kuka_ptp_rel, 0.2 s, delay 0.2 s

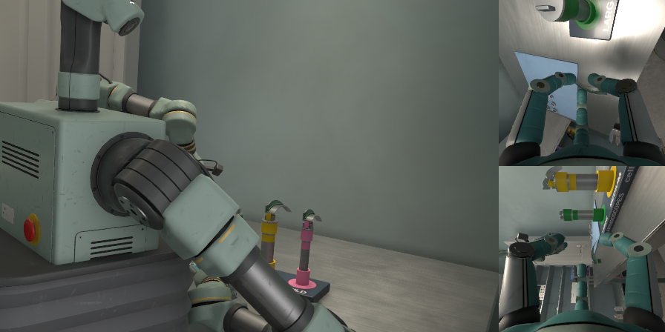R joints 41 32 -94 128 -34 -60 -47, 407 63 101, 70 71 0, -36 36 -86, 62, tips 0 -39 147, 34 19 146, -34 20 147. L joints 114 53 -112 125 -132 98 -85, 478 284 182, 34 15 -93, -54 -78 -32, 22, tips 0 19 146, 17 -9 146, -16 -9 146. Torso joints 435. Base. Camera -399 -876 520, 67 73 -16, 74 -66 8

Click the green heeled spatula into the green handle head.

R: GRIP(61.9)
L: PTP_REL {A1 -0.99, A2 7.70, A3 -2.43, A4 2.07, A5 -3.00, A6 -2.14, A7 -4.05}
L: GRIP(21.9)
